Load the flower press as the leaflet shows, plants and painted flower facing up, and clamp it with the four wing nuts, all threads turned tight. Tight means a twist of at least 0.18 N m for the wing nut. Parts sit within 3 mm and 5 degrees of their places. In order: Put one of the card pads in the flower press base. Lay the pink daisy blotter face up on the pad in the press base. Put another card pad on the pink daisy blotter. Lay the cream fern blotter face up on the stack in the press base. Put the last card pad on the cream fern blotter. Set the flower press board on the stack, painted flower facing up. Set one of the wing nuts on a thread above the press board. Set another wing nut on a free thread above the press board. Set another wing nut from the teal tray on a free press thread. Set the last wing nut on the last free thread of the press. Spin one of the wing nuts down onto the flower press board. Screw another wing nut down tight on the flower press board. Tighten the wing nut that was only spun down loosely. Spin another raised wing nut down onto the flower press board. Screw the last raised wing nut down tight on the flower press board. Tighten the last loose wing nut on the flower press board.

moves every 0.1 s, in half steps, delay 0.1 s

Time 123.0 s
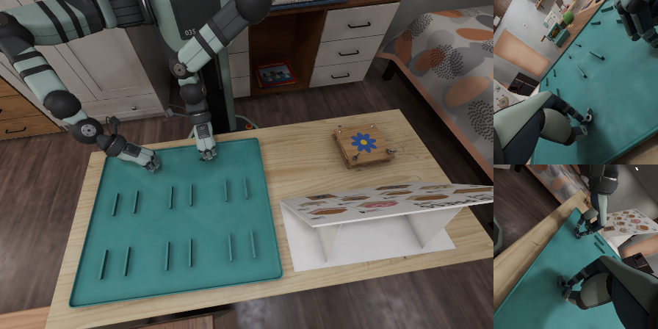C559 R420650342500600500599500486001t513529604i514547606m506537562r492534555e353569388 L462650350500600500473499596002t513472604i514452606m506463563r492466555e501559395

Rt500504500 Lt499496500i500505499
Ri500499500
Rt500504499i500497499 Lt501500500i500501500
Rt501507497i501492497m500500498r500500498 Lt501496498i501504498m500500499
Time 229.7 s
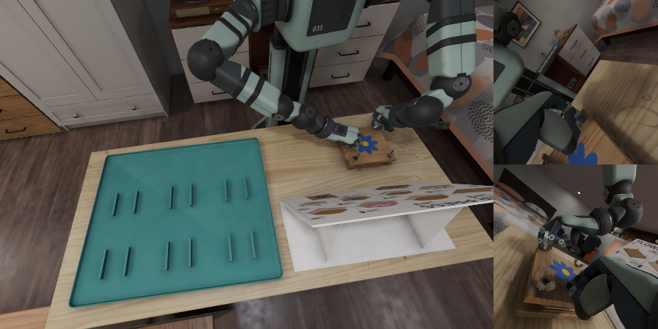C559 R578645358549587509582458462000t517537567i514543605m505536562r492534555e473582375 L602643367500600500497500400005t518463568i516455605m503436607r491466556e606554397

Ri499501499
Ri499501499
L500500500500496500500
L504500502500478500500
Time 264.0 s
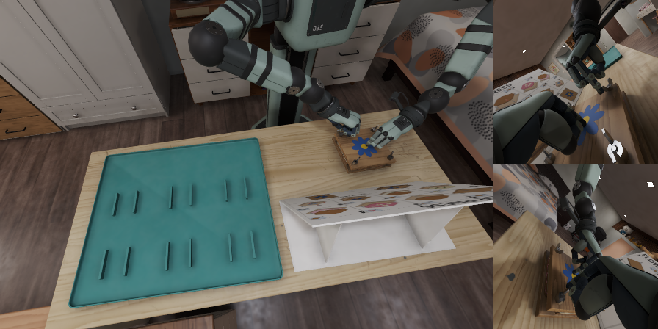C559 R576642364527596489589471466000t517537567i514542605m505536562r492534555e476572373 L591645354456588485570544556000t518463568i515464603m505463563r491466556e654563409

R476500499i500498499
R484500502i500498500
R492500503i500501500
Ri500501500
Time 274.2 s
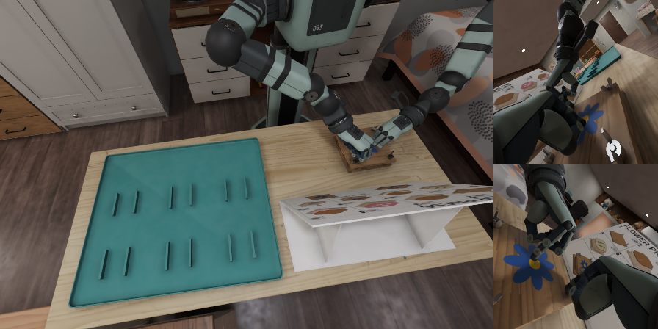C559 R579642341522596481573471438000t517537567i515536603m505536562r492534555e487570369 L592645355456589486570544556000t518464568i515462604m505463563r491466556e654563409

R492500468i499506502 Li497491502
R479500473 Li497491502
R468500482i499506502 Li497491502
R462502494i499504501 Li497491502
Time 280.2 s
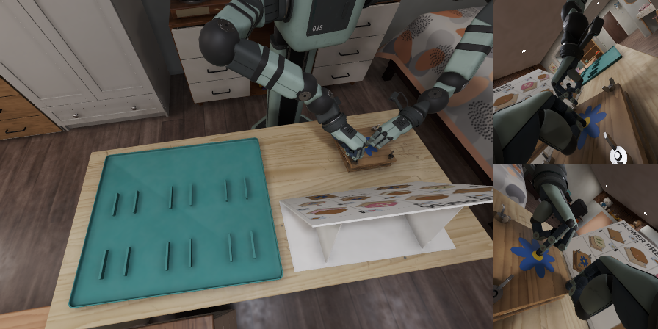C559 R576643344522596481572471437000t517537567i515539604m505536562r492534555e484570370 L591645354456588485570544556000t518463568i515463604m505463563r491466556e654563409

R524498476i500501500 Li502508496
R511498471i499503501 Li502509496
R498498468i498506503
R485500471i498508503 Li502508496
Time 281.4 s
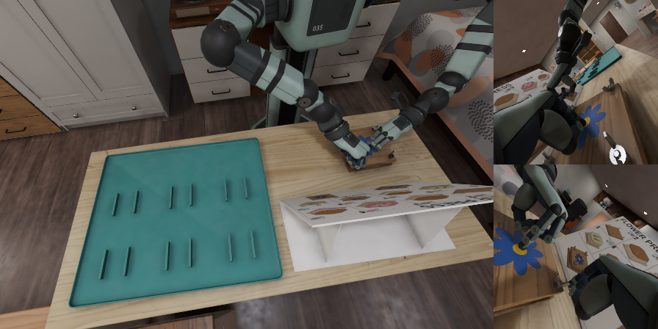C559 R575643336522596481572471437000t517537567i513547606m505536562r492534555e484570370 L591645354456588486570544556000t518463568i515462604m505463563r491466556e654563409

Ri500496499 Li501505498
R498498501i500495499
R498482501i501494498
R501466502 Li500505498
R501472502
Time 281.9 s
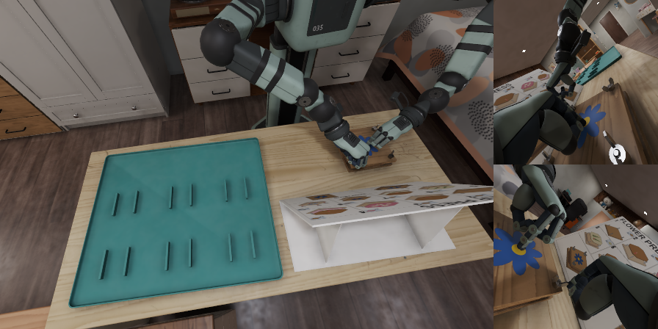C559 R575641336522596481572471437000t517537567i514543605m505536562r492534555e483569371 L591645354456588486570544556000t518463568i515462604m505463563r491466556e654563409

hold
Ri500501500 Li500504498
hold
Li500505498
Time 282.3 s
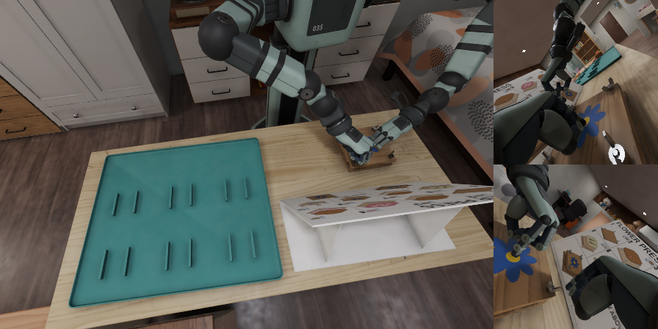C559 R575638336522596481572471437000t517537567i515539604m505536562r492534555e483567371 L591645354456588486570544556000t518463568i515462604m505463563r491466556e654563409

Li500503499
Ri502507501m500498503 Li500502499
Rm500501507 Li500504498
Ri502507501 Li500503499
Ri501507500m500501506
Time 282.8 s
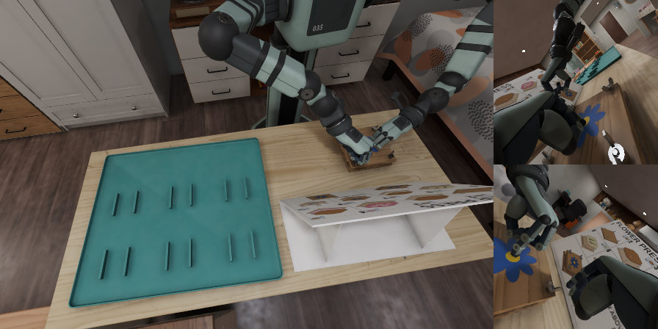C559 R575638336522596481572471437000t517537567i516544605m505535565r492534555e483567371 L591645354456588486570544556000t518463568i515462604m505463563r491466556e654563409

Ri501507500m500500505
Ri500507500m500499504 Li500502499
Ri500508500m500499504
Ri500509501m500499504 Li499502499
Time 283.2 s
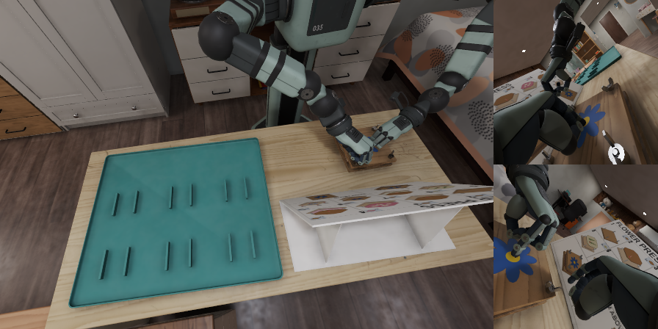C559 R575638336522596481572471437000t517537567i517553605m505536572r492534555e483567371 L591645354456588486570544556000t518463568i515461604m505463563r491466556e654563409

Ri501510501m500499504
Ri501510500m500500504 Li499499500
Rm500500504 Li499501499
Rm500500504
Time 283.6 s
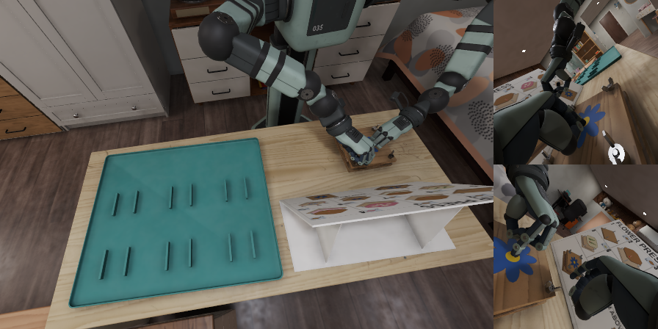C559 R575638336522596481572471437000t517537567i518564606m505535577r492534555e483567371 L591645354456588486570544556000t518463568i515462604m505463563r491466556e654563409

Rm500500504 Li499501499
R502500499500492503500m500500504
R502500499498476504500m500500504
R502500499496458508500m499500504 Li499500499
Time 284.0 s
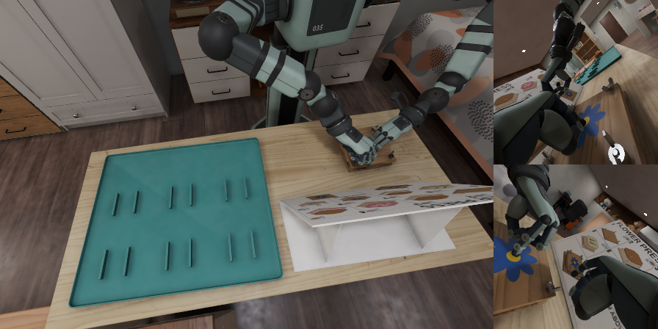C559 R575638336522596481574471439002t517537567i518567605m505535582r492534555e483567371 L591645354456588486570544556000t518463568i515462604m505463563r491466556e654563409

R502500496496442514500m499501504e504498499
R504500499492430516500m500501504 Li499499500
R504500499492424516500m500501504
R504498499492422516500m500501504 Li499498500
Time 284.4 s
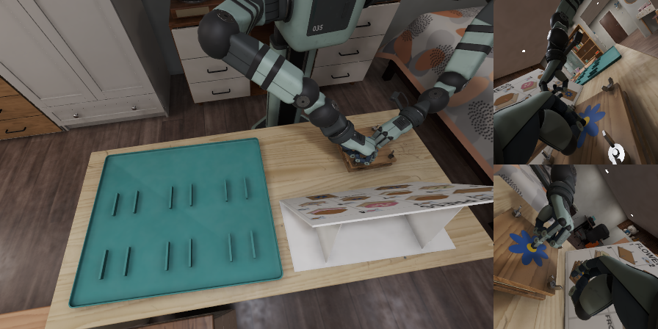C559 R576638336519597486595478476002t517537567i518567605m504536587r492534555e484566371 L591645354456588486570544556000t518463568i515462604m505463563r491466556e654563409

R504498499492420516500m500501504
R506500501492420516500m500502504 Li498497500
R506500501492420516500m500502504
R506500501492422516500m500502504 Li498497500
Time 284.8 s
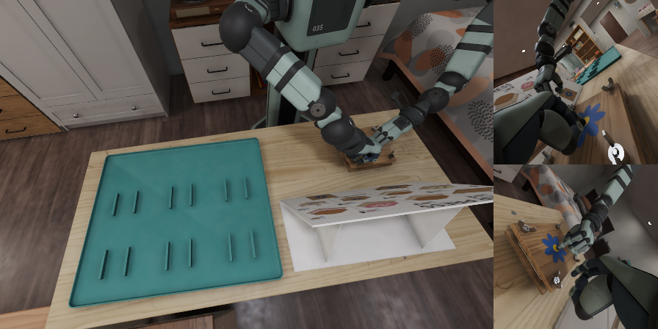C559 R576638336514598490593490536003t517537567i518567605m504537593r492534555e498562369 L591645354456588486570544556000t518463568i515461604m505463563r491466556e654563409

R504500502492422516500m500502504 Li498496501
R504500502493420513500m500502504 Li498496501
R504500502493420513500m499502504 Li498495501
R503500500493422513500m499502504 Li498495501
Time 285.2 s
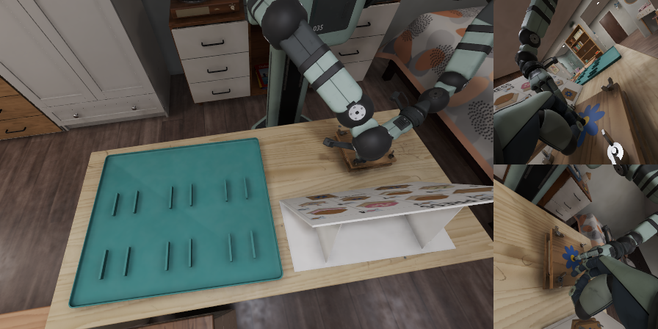C559 R577638336509599491556502583004t517537567i518567605m504540598r492534555e520561369 L592646354456588486570544556000t518463568i514460604m505463563r491466556e654563409

R503500500493426513500m499503504 Li497494501
R501500502493436511500m500503504 Li497494501
R501500502493450508500m500503503 Li497493501
R498502501497468505500m500502502
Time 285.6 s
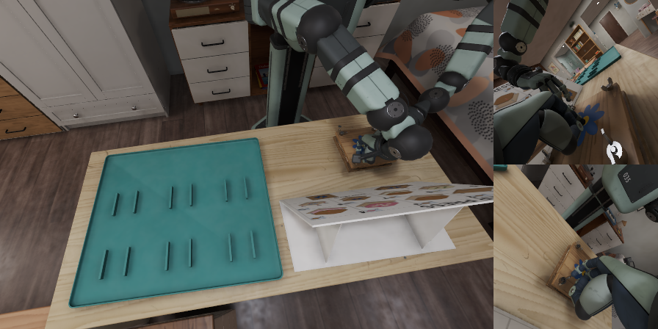C559 R578637336505599490502510599006t517537567i518567605m503543603r492534555e537567373 L592646355455588486570544556000t518463568i514459605m505463563r491466556e654563409

R497502500 Li497493501
hold
hold
Li497493501
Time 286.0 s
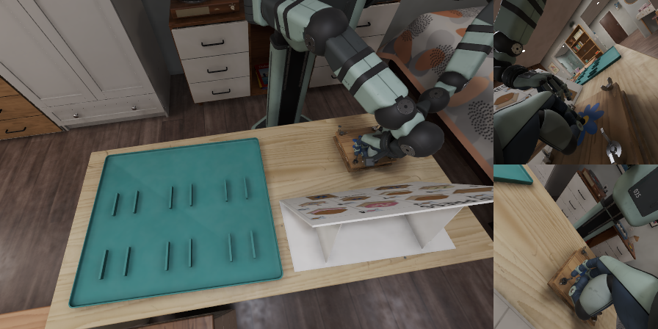C559 R578638336505599489488512599007t517537567i518567605m503545605r492534555e541569374 L592646355456588486570544556000t518463568i514458605m505463563r491466556e654563409

Li497493501
hold
Li497493501
hold
R493502498
Li497492501
hold
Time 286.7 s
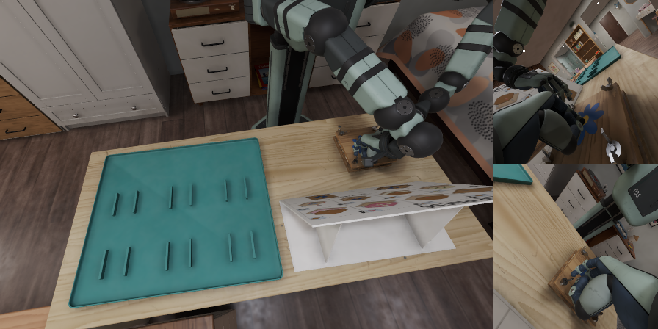C559 R578638336504599489488512599007t517537567i518567605m503545605r492534555e540569374 L592646355455588486570544556000t518463568i514458605m505463563r491466556e654563409

Li497492501
Li497492501
hold
R495508497
R491516495
R492520496500498500500
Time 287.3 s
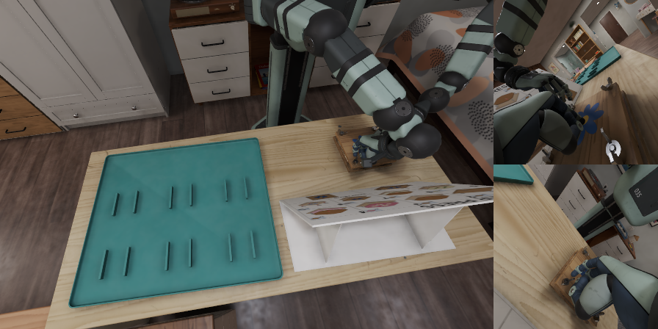C559 R577639335504599489488512599007t517537567i518567605m503545605r492534555e540569374 L592646355456588486570544556000t518463568i514458605m505463563r491466556e654563409

R496518498500504500500
R494512499502534496500 Li497492501
R487504500504564492500
R486500501505574491500
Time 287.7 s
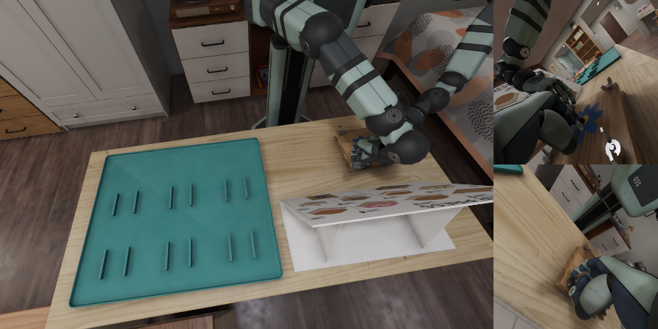C559 R576642335504599489506511599007t517537567i518567605m503545605r492534555e538570373 L592646355455588486570544556000t518463568i514457605m505463563r491466556e654563409

R487502503507576492500
R488502504511578494500
R488502504513578497500
R491502505513578500500i499500501m500501501
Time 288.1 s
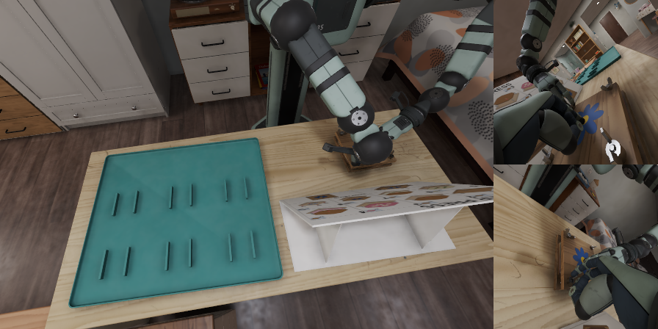C559 R574642336503600493561504579007t517537567i518567605m503546605r492534555e521562369 L592646355455588486570544556000t518463568i514457605m505463563r491466556e654563409

R492502506513572500500m501501501
R494500502507544499500i498500501
Ri498500500m501500500
R499502498500502500500i498499499m500499499
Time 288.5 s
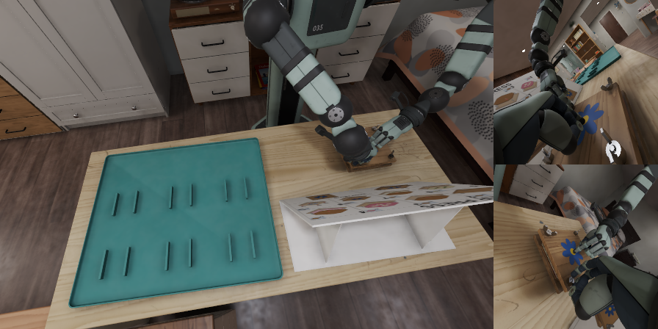C559 R573642338500600499588501547008t517537567i518568606m504547606r492534555e508560369 L592646355456589486570544556000t518463568i514457605m505463563r491466556e654563409

Ri498500499m499498499
Ri499501498m499498498
R499500498502506499500i500501498m499498499
R498500501502534499500i501500499m499499499e464502500
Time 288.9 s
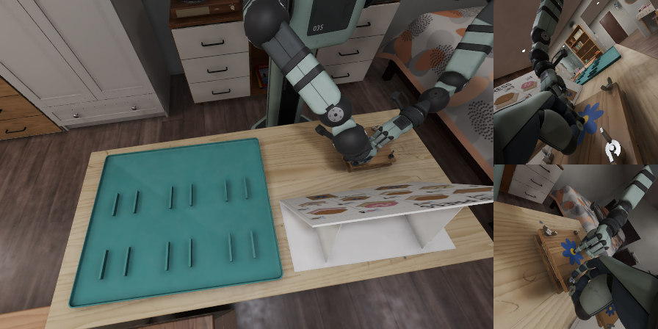C559 R573642338500600499588501547007t517537567i517568605m503545604r492534555e508560369 L592646355456588486570544556000t518463568i514457605m505463563r491466556e654563409

R498500507503564500500i502500500m500501501
R496498508502578499500i501499502
R499498508502576499500i500496502m501502501
R501500504500546500500i498495501m502502501
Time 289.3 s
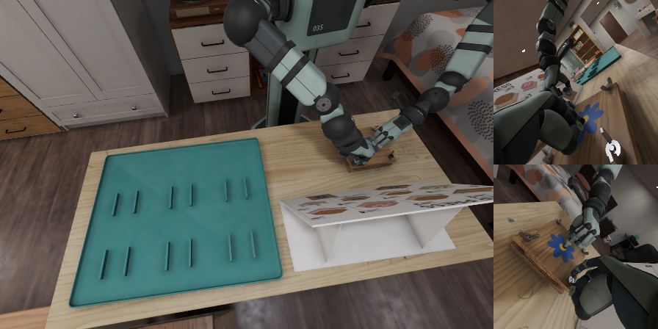C559 R573642340500600500600500501007t517537567i519567605m503545605r492534555e497559370 L592646355456589486570544556000t518463568i514457605m505463563r491466556e654563409

R500500500500516500500i497497501m502502501
Ri495500500
R498502497i495502499m500501501
Ri495503498m498500500
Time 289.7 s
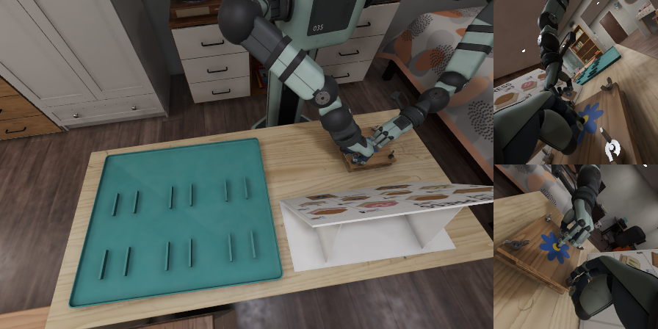C559 R573642341500600500599500488007t517537567i517566606m505547606r492534555e495558370 L592646355455588486570544556000t518463568i514457605m505463563r491466556e654563409

Ri497506498
Ri501506498m498498499
R499500498499514498500i504506499m499499499 Li498495500
R501500502500544500500i506504500m500499500
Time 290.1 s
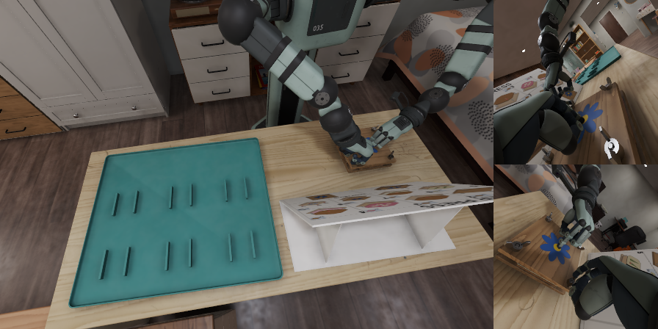C559 R573642340500600500599500486008t517537567i515570604m502546605r492534555e495558370 L592646355456588486570544556000t518463568i514456606m505463563r491466556e654563409

R503500508500566500500i506500502m501500500e494496502
R505502509500574500500i504493502 Li498495500
R503502508500560500500i500494502 Li498496500
R504502505500530500500i495493501m501500499
